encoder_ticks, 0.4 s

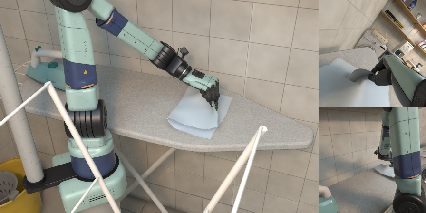R joints -69 11 -57 129 -77 40 122, 451 -30 932, 24 -24 -94, 66 -67 34, 0, tips 14 42 125, 17 52 126, 7 45 63, -10 43 56, -22 42 51. Camera -118 -987 1699, 29 76 -58, 92 -38 -3
1259,2171,1402,3518,1176,2498,3434,0,14,42,125,17,52,126,7,45,63,-10,43,56,-22,42,51

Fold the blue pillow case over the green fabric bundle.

1322,2162,1417,3480,1301,2452,3278,17,15,18,125,16,75,126,7,42,71,-10,39,63,-21,39,58
